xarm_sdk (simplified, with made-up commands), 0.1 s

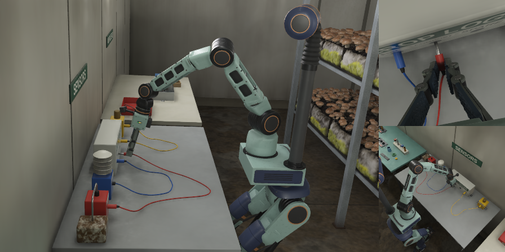R 591 -42 66, 26 0 -97, 0 -100 0, 14. Base. Camera 508 1724 802, -9 -94 -33, -100 7 6
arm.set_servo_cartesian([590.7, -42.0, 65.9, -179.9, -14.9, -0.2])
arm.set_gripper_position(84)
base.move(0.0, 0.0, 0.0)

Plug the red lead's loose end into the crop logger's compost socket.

arm.set_servo_cartesian([606.7, -42.2, 67.4, -179.9, -15.1, -0.2])
arm.set_gripper_position(0)
